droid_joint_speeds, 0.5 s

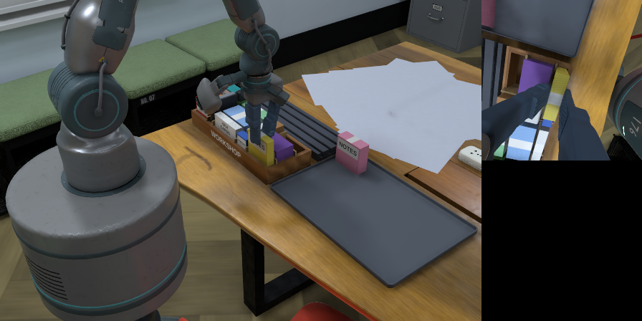R joints 25 22 135 1 23 -95, 367 -159 868, -1 1 -100, -93 36 1, 20. Torso joints 162. Base. Camera -513 -756 1556, 66 48 -58, 57 -82 -3

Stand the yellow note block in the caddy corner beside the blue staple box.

[0.00, 0.07, 0.00, 0.00, -0.07, 0.00, 0.82, 0.000, 0.000, 0.000, 0.000]
